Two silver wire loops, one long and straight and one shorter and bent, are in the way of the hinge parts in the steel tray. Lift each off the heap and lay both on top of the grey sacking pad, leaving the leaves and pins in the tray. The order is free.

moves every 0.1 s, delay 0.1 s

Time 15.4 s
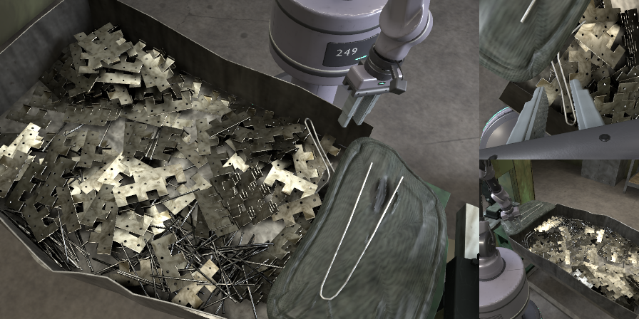C559 R561718406479597485410475465030e572584456

R494524506501496501500
R497516501
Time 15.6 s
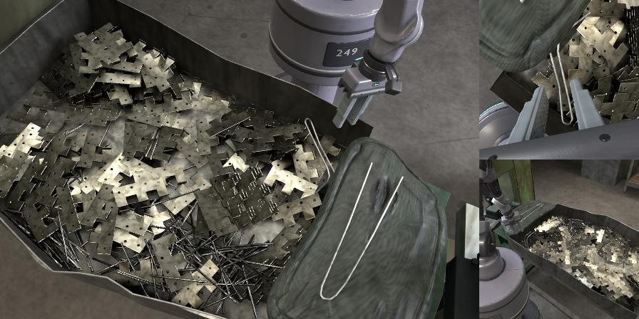C559 R560724407479597485411475461030e572586453

R499508499
hold
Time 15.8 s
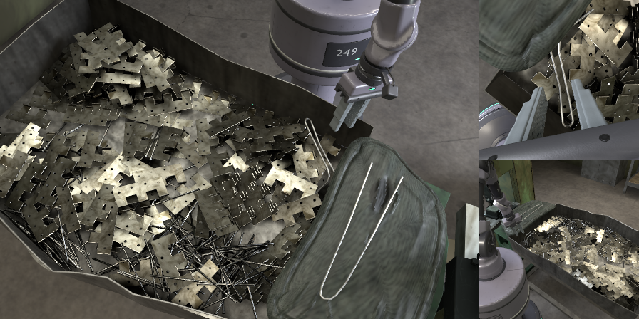C559 R560726407479597485411475461033e572588451

hold
hold
hold
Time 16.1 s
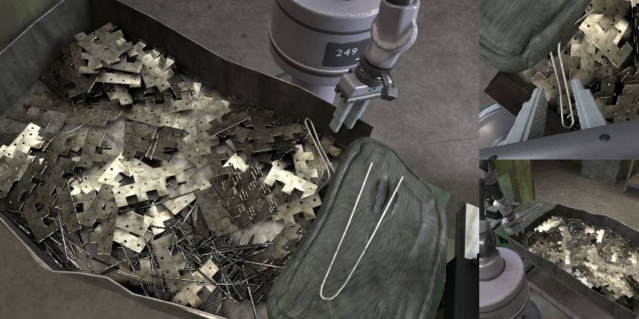C559 R560726407479597485411475461033e572588451

hold
R498506499501500500500
R495514498501500499500
R493523496501500498500
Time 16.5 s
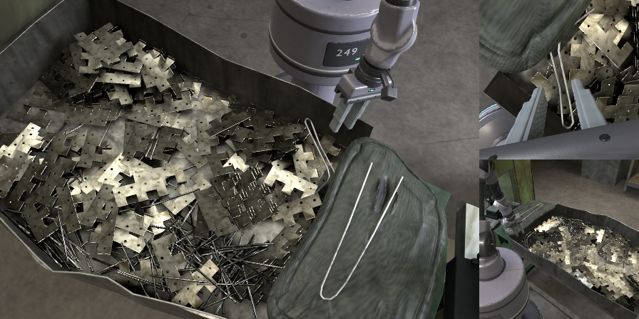C559 R559728407479597486411475461033e571590448

R492531495
R492538494
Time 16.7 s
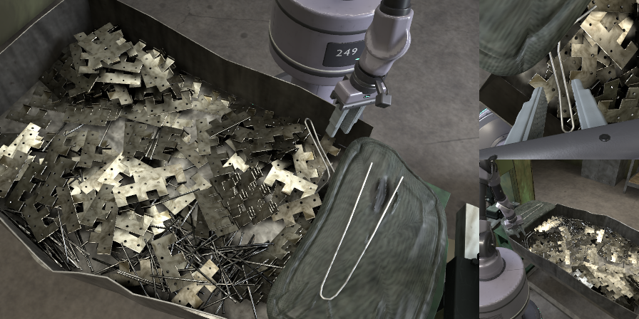C559 R557734406481597487411477461033e570595443

R492540494500500500500
R493535495
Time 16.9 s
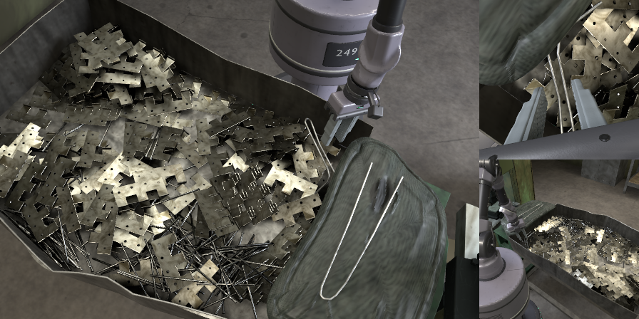C559 R555743405481597487411477461033e568602436

R495528495
R496520496
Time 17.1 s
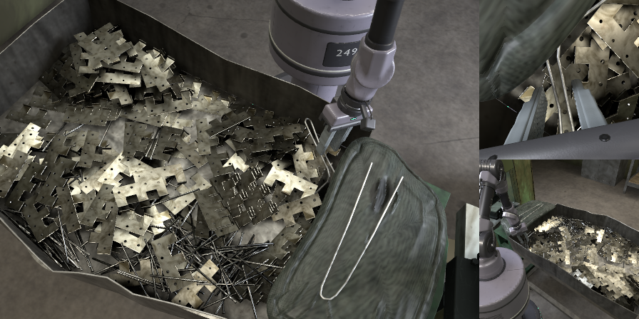C559 R554750404481597488411477461033e567608432

R497513497
R499505498
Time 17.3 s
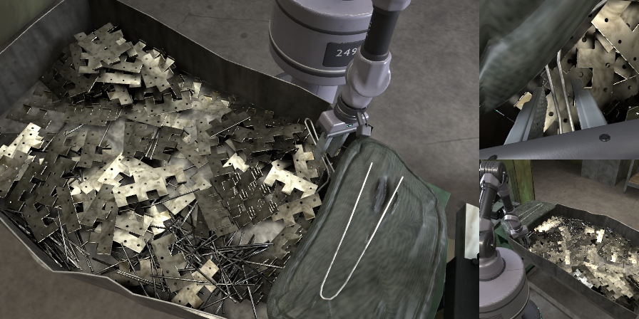C559 R553754403481597487411477461033e567610430

hold
R500502498500500500467
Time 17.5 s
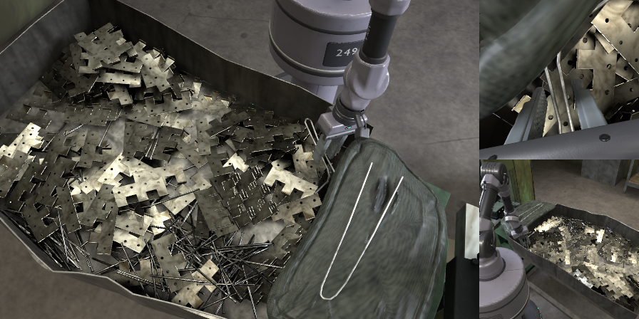C559 R553754403480597487411477461033e567611430

hold
hold
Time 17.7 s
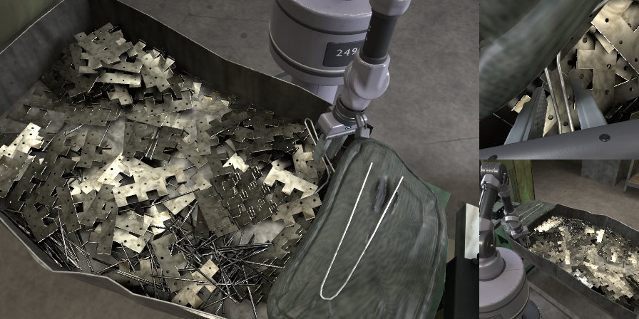C559 R553755403480597487411477461033e567611430

hold
hold
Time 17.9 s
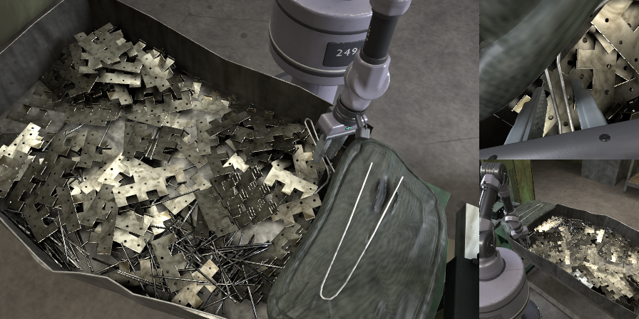C559 R553755403480597487411476461019e567611430

R500501500
hold
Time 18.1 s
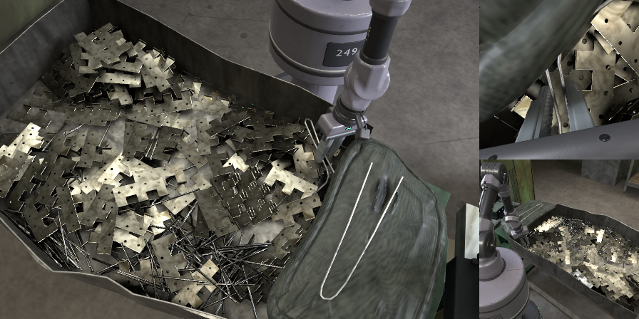C559 R553755403480597487411477461018e567611430

hold
R498494500500501499500
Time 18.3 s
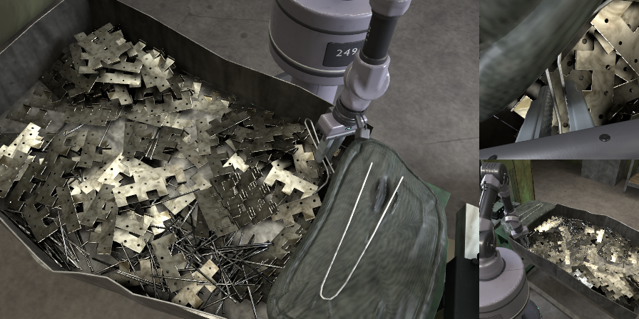C559 R553755403480597487411477461018e567611430

R494487500500503499500
R488482500500505500500
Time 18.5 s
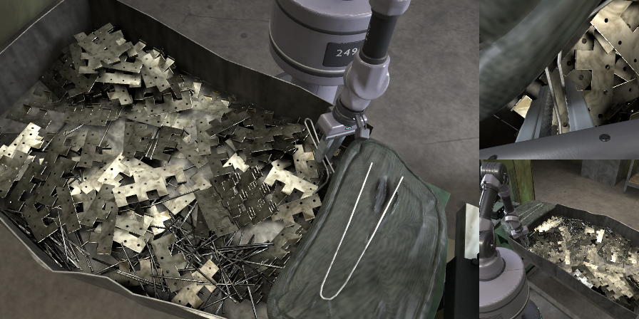C559 R552753403481597487410477462018e566608432

R485477501500507501500
R485471502500508501500
